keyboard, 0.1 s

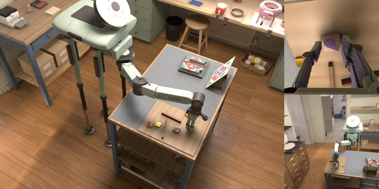R 341 1402 983, 0 100 0, -57 0 -82, 44. Base. Camera 1455, 2 75 66, 100 -2 0

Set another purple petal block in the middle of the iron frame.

> f2
